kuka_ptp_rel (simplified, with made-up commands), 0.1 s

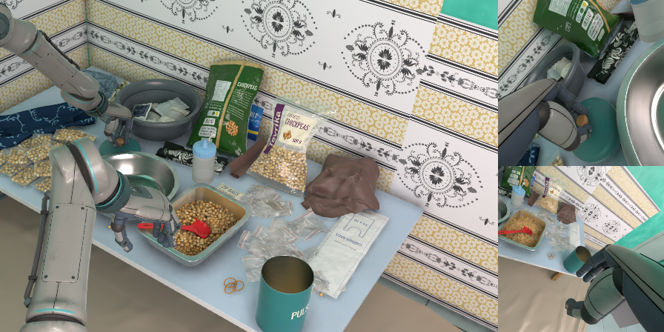R joints 71 64 124 134 -82 -105 87, 462 -137 321, 1 0 -100, 98 17 1, 40, tips 15 20 122, 21 75 123, 4 75 122, -12 75 119, -28 78 107. L joints 109 36 -5 69 60 -3 -72, 600 519 46, -1 1 -100, -92 -39 0, 13, tips 15 -34 121, 21 -62 123, 4 -63 123, -12 -58 120, -27 -60 108. Torso joints 385. Camera 224 -919 1095, 38 70 -60, 91 -41 9

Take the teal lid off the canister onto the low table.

R: GRIP(39.8)
L: PTP_REL {A1 2.38, A2 -0.05, A3 -1.62, A4 1.74, A5 -0.25, A6 -0.38, A7 0.31}
L: GRIP(0.0)
